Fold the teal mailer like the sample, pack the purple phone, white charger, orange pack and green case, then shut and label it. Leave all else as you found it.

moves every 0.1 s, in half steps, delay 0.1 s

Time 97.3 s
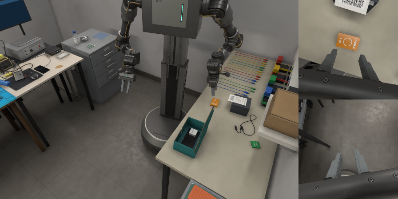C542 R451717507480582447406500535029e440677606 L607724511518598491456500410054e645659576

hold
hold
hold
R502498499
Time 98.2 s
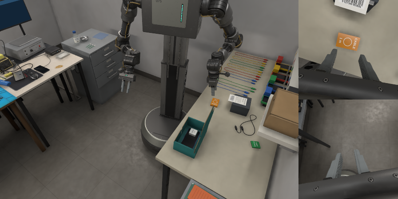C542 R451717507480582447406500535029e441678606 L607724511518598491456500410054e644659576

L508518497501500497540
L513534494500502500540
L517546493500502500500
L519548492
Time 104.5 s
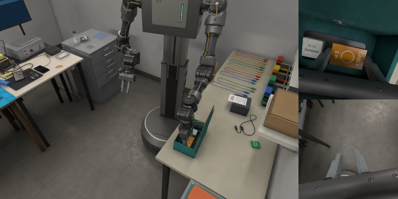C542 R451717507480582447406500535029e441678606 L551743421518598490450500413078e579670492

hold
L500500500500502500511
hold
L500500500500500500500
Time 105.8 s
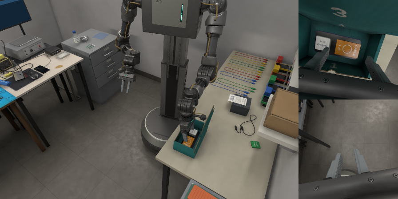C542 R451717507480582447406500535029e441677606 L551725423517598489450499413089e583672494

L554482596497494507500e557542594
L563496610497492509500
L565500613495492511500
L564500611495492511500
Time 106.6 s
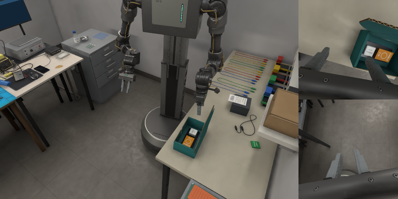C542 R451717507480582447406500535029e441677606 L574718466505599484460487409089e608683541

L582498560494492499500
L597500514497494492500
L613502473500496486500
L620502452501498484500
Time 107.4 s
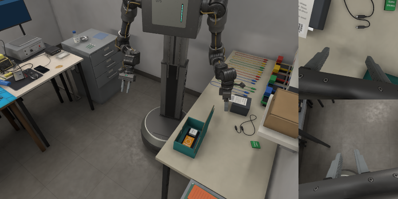C542 R451717507480582447406500535029e441677606 L617718468515597482465488407089e612681553

L532530384502488482500
L520532374502484474500
L518532378502482467500
L518526395503484466500
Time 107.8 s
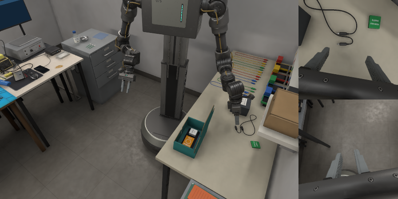C542 R451717507480582447406500535029e441677606 L626724445529595485472493404089e621679529

L515518417502488472500
L508508448500492483500
L502500479
L501498497
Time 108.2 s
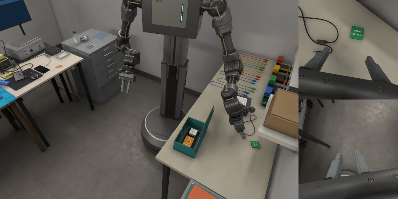C542 R451717507480582447406500535029e441677606 L629729427549587491481501402089e625671505

hold
L500500500500500500496
L510508493
L526520485500498500500
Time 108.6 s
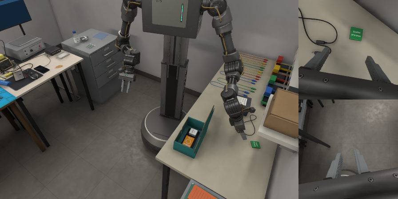C542 R451717507480582447406500535029e441677606 L630729427549587491481500402089e625671504

L542532476500496500496
L556542469
L556542469500498500496
L548538474498498501500
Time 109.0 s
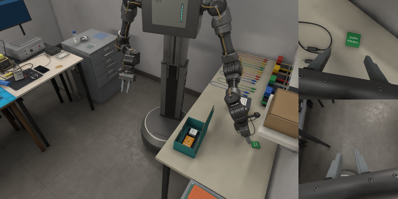C542 R451717507480582447406500535029e441677606 L638735422550587492483501401081e622670500

L538530484498498501496
L530526491
L525524495500500500496
L527524496
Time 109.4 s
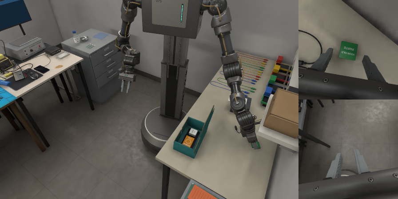C542 R451717507480582447406500535029e441677606 L647743418549587493485500401073e619668494

L519516496
hold
hold
hold
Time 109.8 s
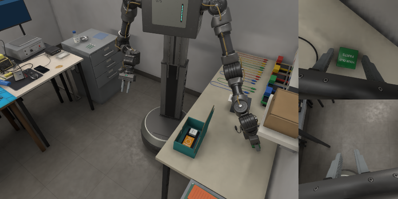C542 R451717507480582447406500535029e441677606 L651746417549587493485501401069e618666491

L498500501499500498496
L500500500
hold
L500500500500500500496
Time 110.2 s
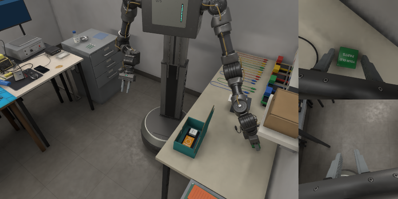C542 R451717507480582447406500535029e441677606 L651746417550586492485500401065e618667491

hold
L500500500500500500496
L500498500
L500498500500500500496
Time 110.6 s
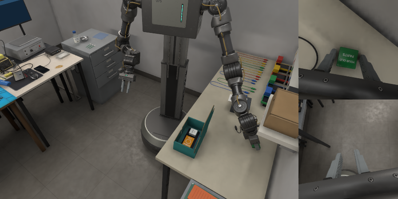C542 R451717507480582447406500535029e441677606 L651746417550586492485500401057e618667491

L500500500
L500500500500500500496
hold
L500500500500500500496
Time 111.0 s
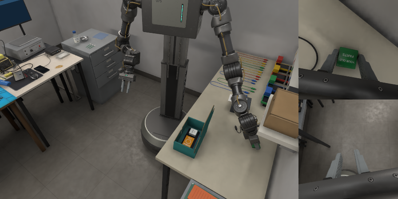C542 R451717507480582447406500535029e441677606 L651746417550586492485500401049e618667491

hold
L500500500500500500496
hold
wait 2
L489490502500500500506
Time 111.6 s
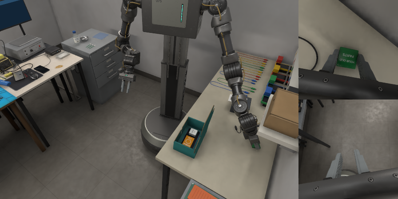C542 R451717507480582447406500535029e441677606 L651746417550586492485500401045e618667491

L473474504
L461462510
L455454519501500502500
L448448531
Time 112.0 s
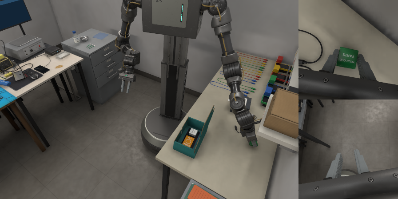C542 R451717507480582447406500535029e441677606 L645740419549587492485500401045e619669495

L443442544501500504500
L449448564497504507500
L466458584491512508500
L478466602485518513500
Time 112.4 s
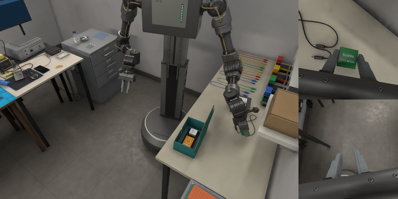C542 R451717507480582447406500535029e441677606 L633729430546588489482497402045e625672507

L487472608481520515500
L486474607480518514500
L478476602480518514500
L454480585483514514500
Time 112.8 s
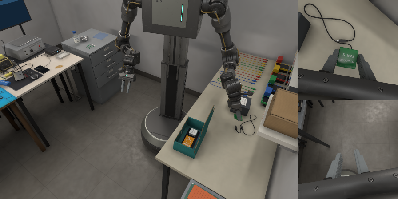C542 R451717507480582447406500535029e441677606 L629722453533590471469481407045e632675538

L423486568488510518500
L401492551493510522500
L390496544495508525500
L383496542495508525500
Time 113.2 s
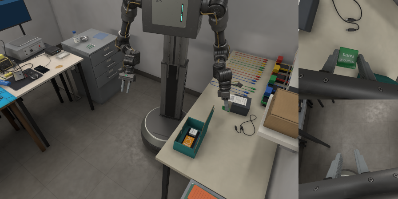C542 R451717507480582447406500535029e441677606 L611719467516591462465469412045e622677560

L383494542497506524500
L390494520499508520500e458504519
L404498484500512514500e455516480
L411500447506512508500e495524419
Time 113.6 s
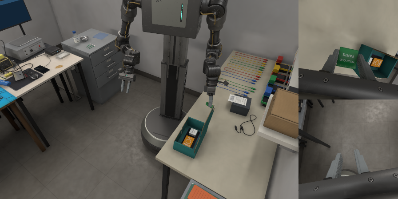C542 R451717507480582447406500535029e441677606 L588718473499591459466462414045e610678569

L422502422511512498500e526524365
L432502408514510488500e530512322
L434504404515504475500e515494296
L440502405513500462500e494476293
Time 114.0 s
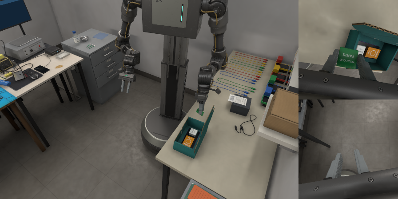C542 R451717507480582447406500535029e441678606 L571719456501594467458470414045e614682542

L443500403508498458500e454466313
L443498403506500459500
L445498402506502462500
L448504414506502469500
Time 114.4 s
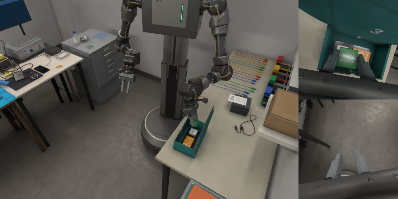C542 R451717507480582447406500535029e441677606 L559720435531591472452490413045e606675501

L459520429505502479500
L474542452504502488500
L491564477
L503570493
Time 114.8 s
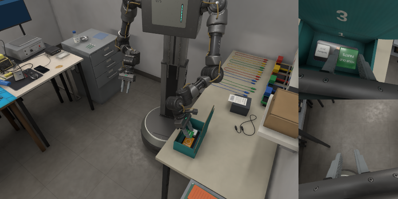C542 R451717507480582447406500535029e441677606 L551726421544586475450500413045e586667485

L506560501
L504546502
L501538502500500500500
L499528503
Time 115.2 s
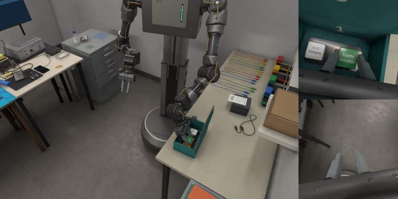C542 R451717507480582447406500535029e441677606 L552738420543587475450500413045e581667486

hold
hold
hold
hold
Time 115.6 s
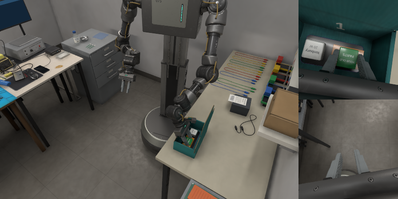C542 R451717507480582447406500535029e441677606 L552740421543587475450500413045e579667486

L500500500500500500511
hold
hold
hold
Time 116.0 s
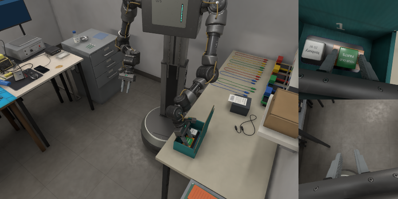C542 R451717507480582447406500535029e441677606 L552740421543587475450500413056e579667486

L500486500
L498462501
L497434502
L496408505
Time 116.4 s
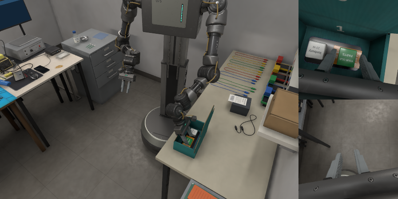C542 R451717507480582447406500535029e441677606 L551735421543587475450500413056e581667486

L507412524504510502500
L527442557509526506500
L548472584511540509500
L559490600512550514500
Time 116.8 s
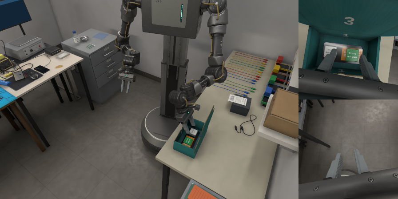C542 R451717507480582447406500535029e441677606 L554719429537589473439501421056e593670489

L563496610513554515500e592546638
L563496612513554515500
L556496602511554512500
L542498590508556509500
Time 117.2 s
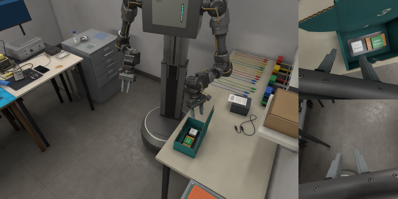C542 R451717507480582447406500535029e441677606 L567718452514595471413498451056e613679517

L523498565502558503500
L500496536494562499500
L484494516488564496500
L475494510485566496500
